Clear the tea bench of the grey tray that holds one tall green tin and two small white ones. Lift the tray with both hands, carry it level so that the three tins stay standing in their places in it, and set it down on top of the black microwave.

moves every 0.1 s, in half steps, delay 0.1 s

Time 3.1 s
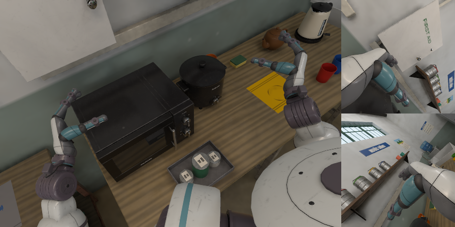C553 R578628410437490577577477560119t521486652i530630654m506630655e650724303 L423633359568486572574515434119t521513652i530370654m506370654e424714213

R500500500e498468454 L500500500e523484494
Re498466454 Le525484496
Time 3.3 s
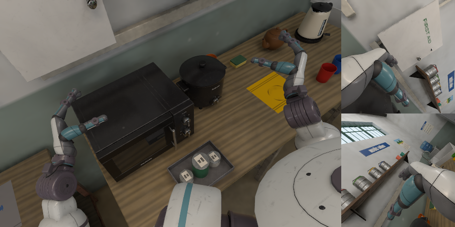C553 R578628410437490577577477560119t521486652i530630654m506630655e650721298 L423633359568486572573516434119t521513652i530370654m506370654e427712212

Re499464456 L498498499e524484497
R500500500e499462456 Le521486498
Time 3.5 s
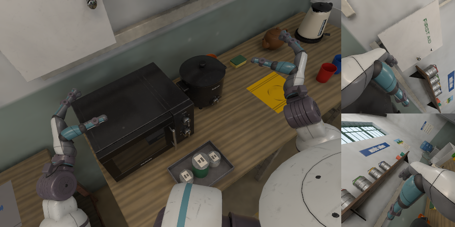C553 R578628410437490577577477560119t521486652i530630654m506630655e650717293 L423633359568486572573516434119t521513652i530370654m506370654e430711212

Re497466462 Le518488498
R500498500e496472471 Le513490499
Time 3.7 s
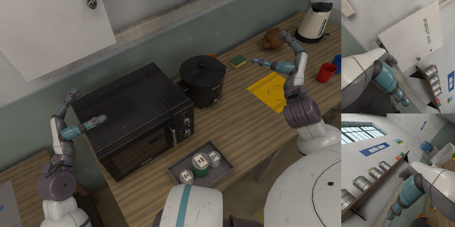C553 R578628410437490577577477560119t521486652i530630654m506630655e650715290 L423633359568486572573516434119t521513652i530370654m506370654e431710212

Re496480478 Le510492500
Re497482483 Le507494500
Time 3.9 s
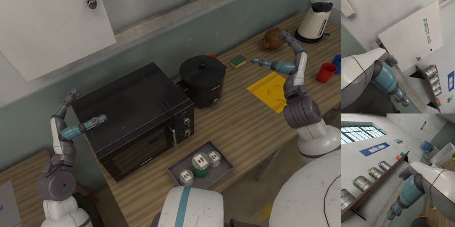C553 R578628410437490577577477560119t521486652i530630654m506630655e650711286 L423633359568487572573515434119t521513652i530370654m506370654e433709212

R500496500e498484486 L500496500e504494501
Re498486489 L500496500e503496502
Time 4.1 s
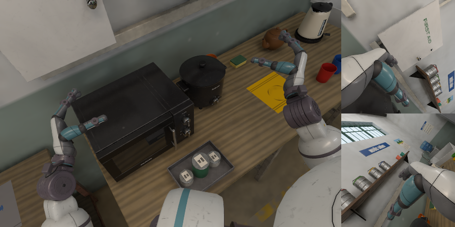C553 R578628410437490577577477560119t521486652i530630654m506630655e649710284 L423633359568487572573515434119t521513652i530370654m506370654e434709212

R500496500 Le502496501
R500498500 L498498499
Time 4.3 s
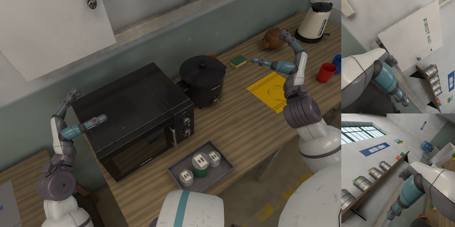C553 R578628410437490577577478560119t521486652i530630654m506630655e649709283 L423633359568487572573515434119t521513652i530370654m506370654e435709212

hold
L500498500
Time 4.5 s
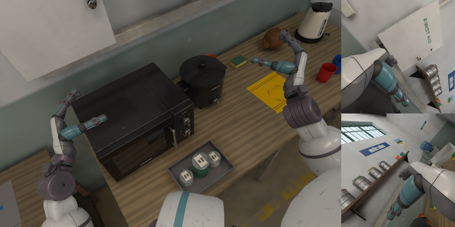C553 R578628410437490577577478560119t521486652i530630654m506630655e649709283 L423633359568487572573515434119t521513652i530370654m506370654e435708212

hold
hold
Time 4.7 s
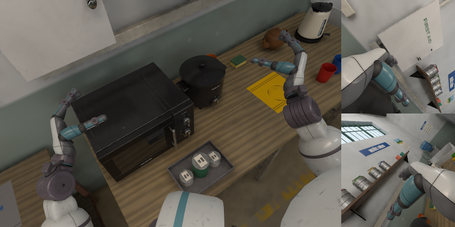C553 R578628410437490577577478560119t521486652i530630654m506630655e649709283 L423633359568487572573515434119t521513652i530370654m506370654e434708212

hold
R498510496499498494500t500502501i500498501m500497500 L506508487493504500500t500498501i500502501m500503500
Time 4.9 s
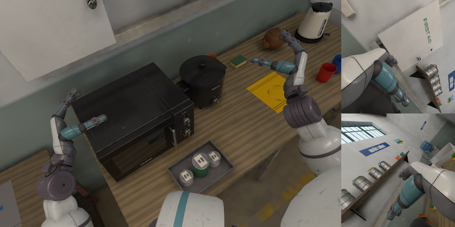C553 R578628410437490577577478560119t521486652i530630654m506630655e649709283 L423633359568487572573515434119t521513652i530370654m506370654e434708212

R496524492496492488500t500505501i500495501m500495500e542478488 L516518474486510500500t500496501i500505501m500505500
R494538488491488482500t500504501i500496501m500495500e569462485 L527528458477514498500i500504501m500505500
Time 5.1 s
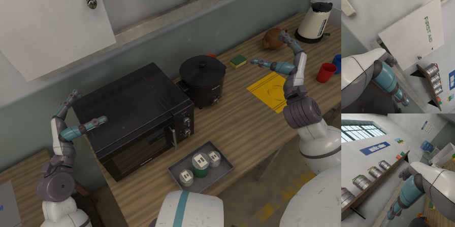C553 R577631409435494575574475562118t521489653i530627654m506628654e653707281 L424636357570490571571511431118t522511653i530373654m506372654e434706208

R491544484487486476500t500505501m500499500e581450488 L534536448471518499500t500495501m500501500
R491554484484488474500t500501500i500499500m500498500e579446492 L535542446467522499500t500490502i500505501m500502500
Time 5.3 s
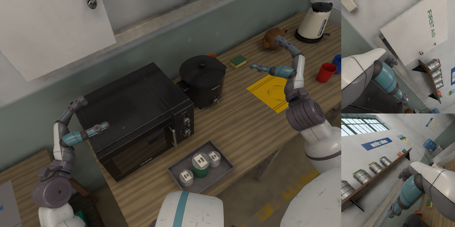C553 R576635408432500573571473566114t522491653i530625655m506625654e657705281 L427638353573495568568506427114t522510653i530375655m506375654e433704204

R489556485481490472500 L534542448467522499500t500499500i500501500m500501500
R486552485478490472500 L533540452466522500500
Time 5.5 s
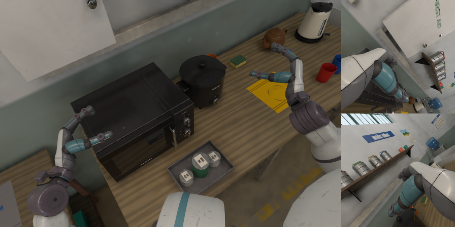C553 R575643406429514569564470571112t522492653i530624655m506625654e668697279 L432644345579504561561494421107t522504654i530378655m506375654e431695193

R486552485477492474500 L534542455466522500500
R488550486477494474500e546446518 L534544455464522499500
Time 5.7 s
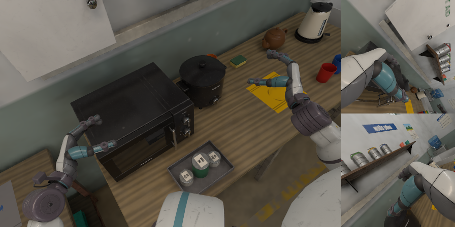C553 R573649404429526566559471575112t522492653i530624655m506624654e673692280 L436649340584511554555483418111t522507653i530376655m506375654e429689188

R488550486476494476500e540446523 L534546458464520499500
R488550486473494476500 L535548461466520500500
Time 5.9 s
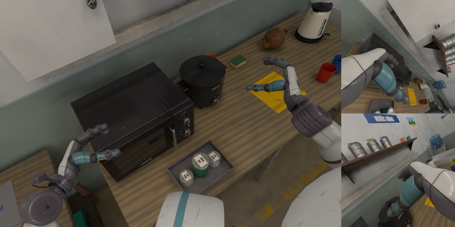C553 R572655402431538562555472578112t522492653i530624655m506624654e677687282 L440654335587517546549472417111t522508653i530376655m506375654e426683183

R485552487473492476500 L534550465464520502500
R485554487474490477500 L536554469463518504500
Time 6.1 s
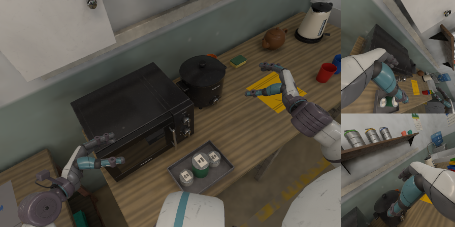C553 R571661401433549556551476582112t522492653i530624655m506624654e679683285 L444660330590523537543462418112t522508653i530376655m506375654e423676181

R485558487473490479500e514462525 L536560474462518505500e458446497
R486558488473488479500e513462526 L536566479464516506500e469482517
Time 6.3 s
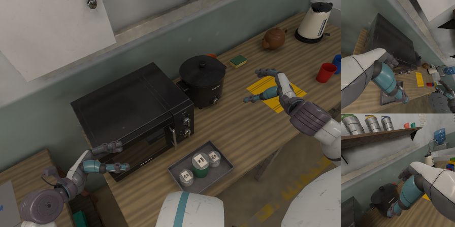C553 R569668399436559549547480586112t522492653i530624655m506624654e681680287 L448667327592528528539451422112t522508653i530376655m506375654e418671180

R486560488475484480500e511464522 L537574485464516509500e466488528
R485566487478480482500e511470515 L540582491465514512500e455478532
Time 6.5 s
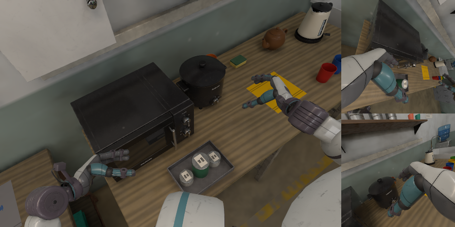C553 R568675397438568539541485590112t522492653i530624655m506624654e682676289 L452675325592534519536442427112t522508653i530376655m506375654e416670183

R486566485480478483500 L539590496466514518500e460498543
R488566486484474484500 L538596505471512521500e463510553
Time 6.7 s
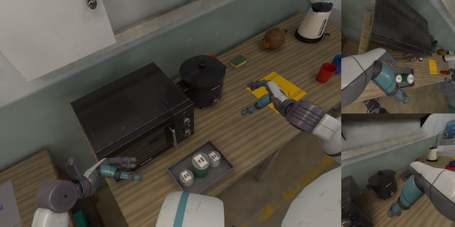C553 R566683395439574530533489594112t522492653i530624655m506624654e683673290 L456685323591540509535435433112t522508653i530376655m506375654e411670187

R485564487489470485500 L538600512476510524500
R486562488494468488500 L536602515483508527500
